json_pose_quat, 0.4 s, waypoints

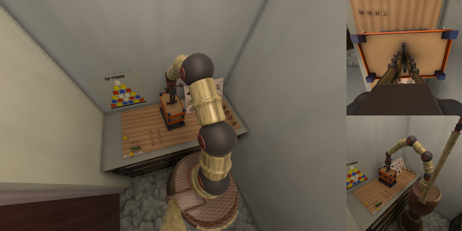R 665 16 261, 0 0 -100, 100 8 0, 15. Base. Camera 46 173 1054, 51 -14 -85, -26 -96 0
{"arm": {"position": [0.665, 0.016, 0.261], "rotation": [0.001, 0.678, 0.735, -0.001], "gripper": 0.015}, "base": [0.000, 0.000, 0.000]}

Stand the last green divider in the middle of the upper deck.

{"arm": {"position": [0.665, 0.016, 0.260], "rotation": [0.002, 0.678, 0.735, -0.002], "gripper": 0.036}}
